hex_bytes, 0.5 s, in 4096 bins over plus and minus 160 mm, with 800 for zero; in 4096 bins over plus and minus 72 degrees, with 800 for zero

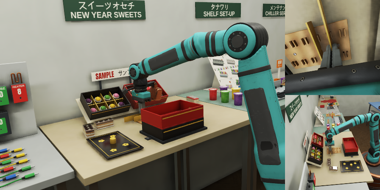R -26 381 1271, 0 100 0, -55 0 84, 2. Camera 1246, -1 22 98, 100 7 0

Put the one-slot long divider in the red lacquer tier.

7FB76F4588017FF81DFFF
